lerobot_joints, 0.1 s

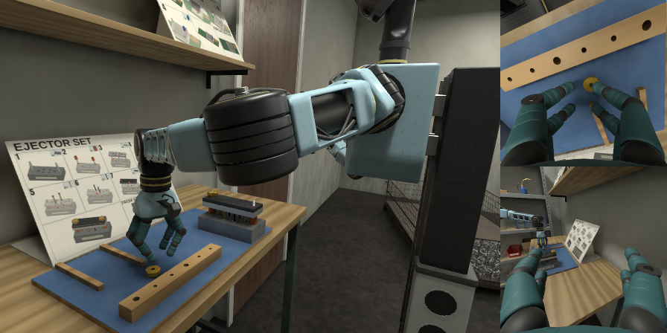R joints 11 30 32 100 -71 92 -147, 473 -319 1157, 46 89 -7, 89 -46 2, 112, tips 19 -66 131, 19 66 131, -19 66 131, -19 -66 131. L joints 50 75 -62 106 -102 82 98, 429 373 923, 0 0 -100, 36 93 0, 23, tips 19 20 131, 19 -20 131, -19 -20 131, -19 20 131. Torso joints 755. Base. Camera 5 774 1226, 46 -87 -20, -88 -47 4
{"right_j1.pos": 11.0, "right_j2.pos": 29.9, "right_j3.pos": 32.5, "right_j4.pos": 100.1, "right_j5.pos": -71.5, "right_j6.pos": 91.7, "right_j7.pos": -147.0, "right_grip.pos": 100, "right_thumb_x.pos": 18.6, "right_thumb_y.pos": -65.8, "right_thumb_z.pos": 131.2, "right_index_x.pos": 18.6, "right_index_y.pos": 65.7, "right_index_z.pos": 131.2, "right_middle_x.pos": -18.6, "right_middle_y.pos": 65.7, "right_middle_z.pos": 131.2, "right_ring_x.pos": -18.6, "right_ring_y.pos": -65.7, "right_ring_z.pos": 131.2, "left_j1.pos": 49.7, "left_j2.pos": 75.1, "left_j3.pos": -61.9, "left_j4.pos": 105.9, "left_j5.pos": -102.4, "left_j6.pos": 81.8, "left_j7.pos": 98.2, "left_grip.pos": 21, "left_thumb_x.pos": 18.7, "left_thumb_y.pos": 19.6, "left_thumb_z.pos": 130.8, "left_index_x.pos": 18.6, "left_index_y.pos": -19.9, "left_index_z.pos": 130.9, "left_middle_x.pos": -18.6, "left_middle_y.pos": -20.0, "left_middle_z.pos": 131.2, "left_ring_x.pos": -18.6, "left_ring_y.pos": 19.9, "left_ring_z.pos": 130.8, "t1.pos": 755.5, "forward.pos": 0.0, "left.pos": 0.0, "turn_left.pos": 0.0}

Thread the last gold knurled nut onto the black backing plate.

{"right_j1.pos": 11.0, "right_j2.pos": 29.9, "right_j3.pos": 32.5, "right_j4.pos": 100.1, "right_j5.pos": -71.5, "right_j6.pos": 91.7, "right_j7.pos": -147.0, "right_grip.pos": 100, "right_thumb_x.pos": 18.6, "right_thumb_y.pos": -65.8, "right_thumb_z.pos": 131.2, "right_index_x.pos": 18.6, "right_index_y.pos": 65.7, "right_index_z.pos": 131.2, "right_middle_x.pos": -18.6, "right_middle_y.pos": 65.7, "right_middle_z.pos": 131.2, "right_ring_x.pos": -18.6, "right_ring_y.pos": -65.7, "right_ring_z.pos": 131.2, "left_j1.pos": 48.2, "left_j2.pos": 76.7, "left_j3.pos": -62.1, "left_j4.pos": 104.2, "left_j5.pos": -102.0, "left_j6.pos": 79.3, "left_j7.pos": 98.8, "left_grip.pos": 21, "left_thumb_x.pos": 18.7, "left_thumb_y.pos": 19.4, "left_thumb_z.pos": 130.8, "left_index_x.pos": 18.6, "left_index_y.pos": -20.2, "left_index_z.pos": 131.2, "left_middle_x.pos": -18.6, "left_middle_y.pos": -20.4, "left_middle_z.pos": 131.1, "left_ring_x.pos": -18.6, "left_ring_y.pos": 20.4, "left_ring_z.pos": 131.0, "t1.pos": 755.5, "forward.pos": -0.1, "left.pos": 0.2, "turn_left.pos": 0.0}
